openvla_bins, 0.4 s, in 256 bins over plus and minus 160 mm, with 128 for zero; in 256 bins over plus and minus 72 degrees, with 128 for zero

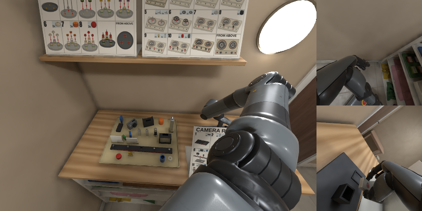R 434 182 785, 3 94 34, 99 2 -13, 12, tips 15 27 123, 25 66 125, 6 45 64, -14 43 56. L -358 777 525, 41 -1 91, 81 -46 -37, 96, tips 17 13 122, 29 -106 123, 6 -107 125, -18 -107 121. Base. Head -40 42. Camera 1618, 0 -74 -67

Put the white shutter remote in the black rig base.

155 147 141 128 134 133 0 129 127 129 128 128 128 128 128 128 128 128 128 128 128 128 128 128 128 255 128 128 128 128 128 128 128 128 128 128 128 128 128 128 128 128 128
